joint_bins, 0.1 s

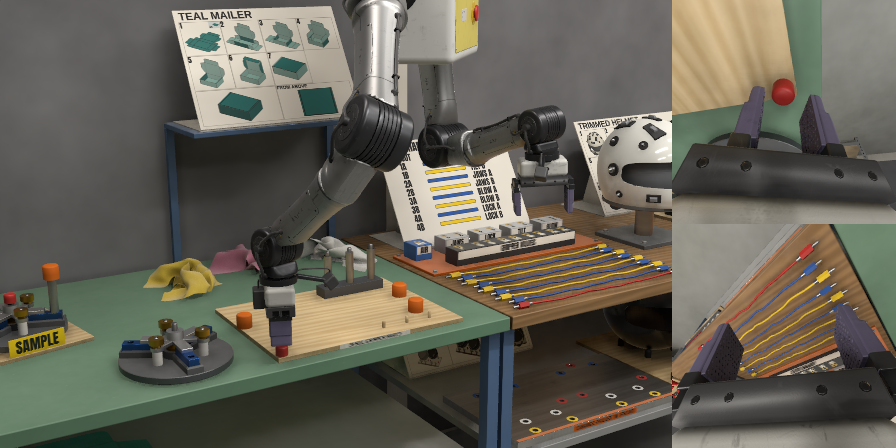R joints -3 -2 -139 106 3 -110 35, -253 0 222, -4 -4 -100, 96 26 -5, 94. L joints -24 52 -29 97 34 -51 -125, 179 415 50, 0 0 -100, -42 91 0, 38. Torso joints 603. Base. Camera -420 1914 672, 30 -92 -25, -95 -30 -2

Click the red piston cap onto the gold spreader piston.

128 128 128 128 128 128 128 255 130 126 127 123 128 130 126 104 128 128 128 128
